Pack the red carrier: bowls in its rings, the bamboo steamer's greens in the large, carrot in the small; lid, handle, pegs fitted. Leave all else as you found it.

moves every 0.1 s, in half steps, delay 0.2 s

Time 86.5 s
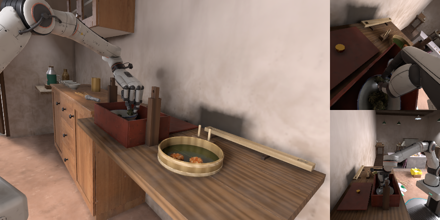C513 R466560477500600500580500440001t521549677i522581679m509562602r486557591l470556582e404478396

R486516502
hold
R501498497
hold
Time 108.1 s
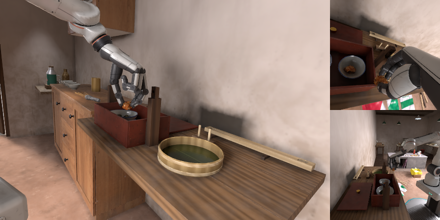C513 R470538419500600502599499517018t521546676i534586677m509586678r486557590l470556582e375456328

R518540594501472502500
R534554584503474501500
R540564568504476499500
R535568544504482499500
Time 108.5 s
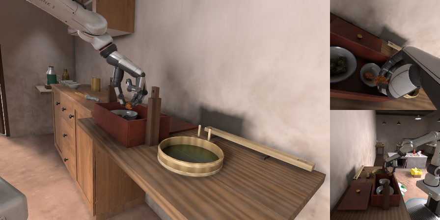C513 R469543440499600500592501539018t521546676i534585677m509586678r486557590l470556582e385455340

R524564523504488499500
R514556507504494499500
R504544500
R501524497
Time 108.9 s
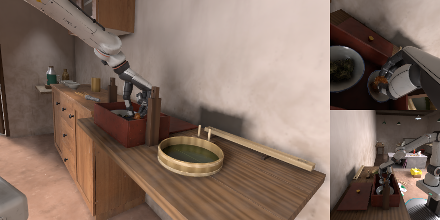C513 R476558451499600499586501552018t521547676i534585677m509586678r486557590l470556582e394456352

R499506498502500499500
hold
hold
hold
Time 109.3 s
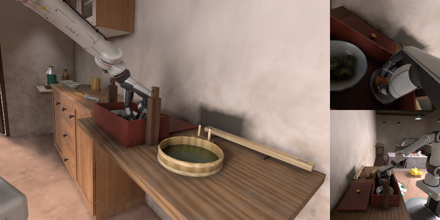C513 R477564451500600500585500552018t521547676i534585677m509586678r486557590l470556582e395457354

hold
R501500497
hold
R501498497
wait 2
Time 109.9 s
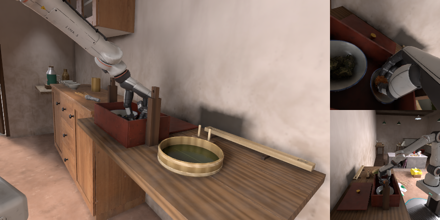C513 R477564451500600500585500552018t521547676i534585677m509586678r486557590l470556582e395457354

hold
Rt500501500
Rt500497500i500503501m500503500r499500501l500500501
Rt500494500i500507501m500506500r500500503l500500502
Rt500493500i500508500m500507500r500500503l500500502
Rl501500502
hold
